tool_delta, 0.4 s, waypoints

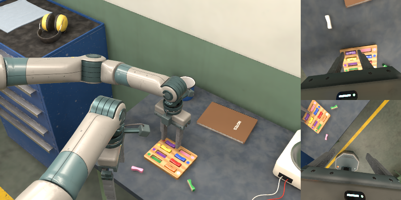R -106 818 576, 0 100 0, -10 0 -99, 128. L 69 1002 877, 0 100 0, 77 0 -63, 55. Camera 1889, -1 67 74, 100 1 0

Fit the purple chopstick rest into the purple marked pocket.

R500500500500500500500 L500500510500500500500
